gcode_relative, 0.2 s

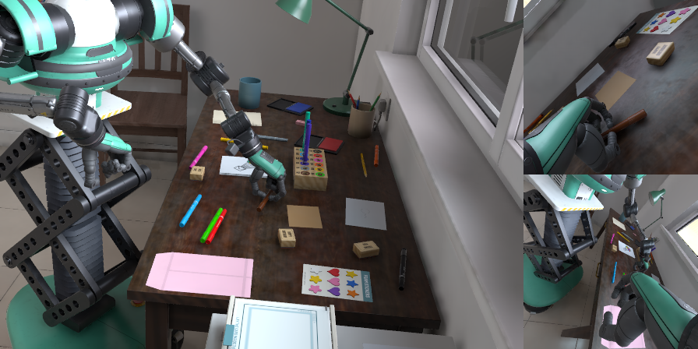R 349 -259 199, 0 -1 -100, -17 99 -1, 14, tips 18 26 107, 17 67 108, 7 43 74, -10 40 66, -22 39 59. L 486 205 6, 0 0 -100, -95 -30 0, 1, tips 19 -34 106, 21 -55 108, 6 -45 62, -10 -43 56, -22 -42 51. Base. Camera 1144 -1043 780, -43 79 -44, 86 51 8

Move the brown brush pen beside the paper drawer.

T2 G91 G1 X-0.4 Y0.7 Z-3.8 A0.0 B0.0 C0.0 S0.0
